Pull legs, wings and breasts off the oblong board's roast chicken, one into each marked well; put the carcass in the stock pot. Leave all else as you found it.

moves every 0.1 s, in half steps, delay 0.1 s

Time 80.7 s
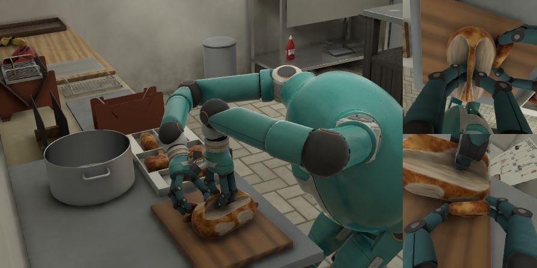C525 R485682536526555421428456446063t500456645i512536646m488537646e482649656 L501674527501600499439501579000t500506644i512494646m488491646e551616473

R497500505497500505500
hold
hold
hold
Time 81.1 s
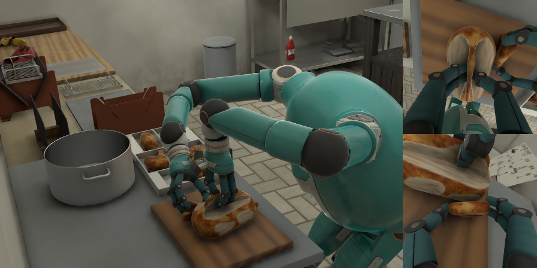C525 R484683537523554419430452448063t500456645i512536646m488537646e482650658 L501674527501600499439501579000t500506644i512494646m488491646e551616473

R495490508
R491480518501498503500
R486470534505494510500
R481462547510488521500 L501496503
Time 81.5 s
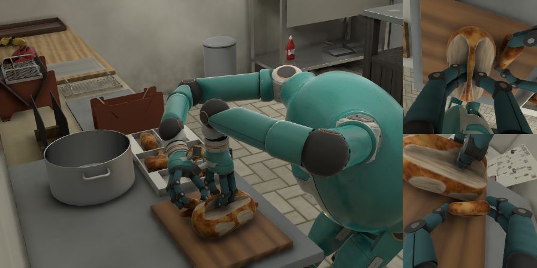C525 R483680539523555420431451447063t500456645i512536646m488537646e482649660 L501674527501600499439501579000t500506644i512494646m488491646e551616473

R482460557517480530500 L501484503
R484466561522474536500e505446522 L499468502
R487472565523470538500e506442516 L486446503499500502500
R488476566525466540500 L472432506499500502500
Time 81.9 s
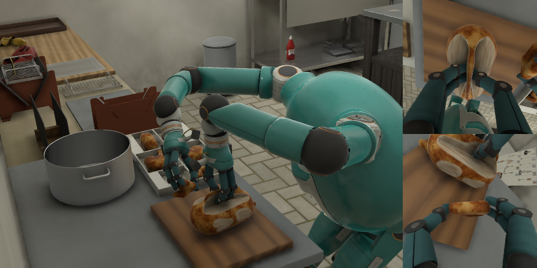C525 R479672552520570431454445431063t500456645i512536646m488537646e483639665 L500670528501600499439501579000t500506644i512494646m488491646e551615473

R487482565527466536500 L449428512500500504500
R487488565526464533500 L432434518500502504500
R487490565527462532500 L420440520498500506500
R487492565528460530500 L415444521498500506500
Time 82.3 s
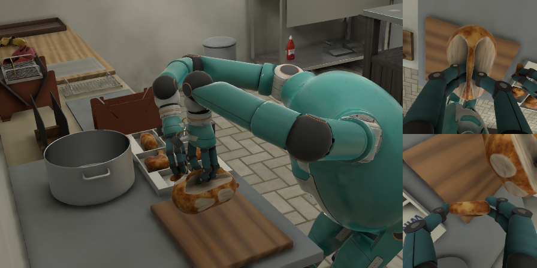C525 R476669567514586450490451413063t500456645i512536646m488537646e484630668 L488656530498600498439500579000t500506644i512494646m488491646e545610480

R487496565530458527500 L415442521500500507500
R487500565530458524500e506472502 L418442521500500507500e454478563
R488502563529458521500e508474503 L418444521497500508500e457478570
R490508563530458519500 L418446521497500508500e456482576
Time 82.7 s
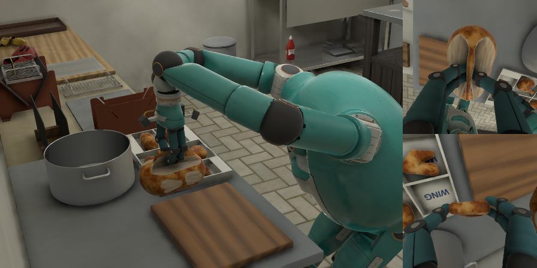C525 R472669582508596474526473408063t500456645i512536646m488536646e486624669 L469645535493600498439498579000t500506644i512494646m488491646e533606492

R490514560531458515500 L419446519499500509500e457484582
R490518553527462510500 L424452518e463486588
R492522538519474507500 L442470513500500504500
R497522524513484506500 L461486508498500506500
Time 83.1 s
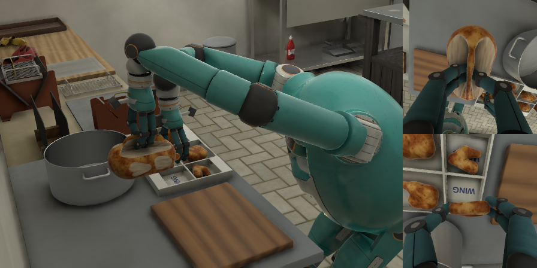C525 R469673595502600495555495416063t500456645i512536646m488537646e486622670 L451635539489599497439496579000t500506644i512494646m488491646e523603510

R500520512508492503500 L482500503
R501514503 L496504500
L501502498500500500500
hold
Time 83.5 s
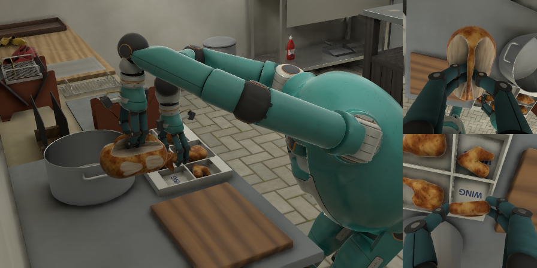C525 R469677597500600500559500419063t500456645i512536646m488537646e486623670 L448636539487599496439495579000t500506644i512494646m488491646e521604516

L502496501
hold
R503502499
R503514499
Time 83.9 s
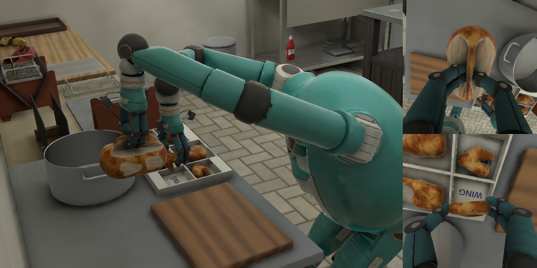C525 R469677597500600500559500419063t500456645i512536646m488537646e486623670 L448636539488599496440495579000t500506644i512494646m488491646e521604516

R503530499
R502542501
R502544501
R503534499
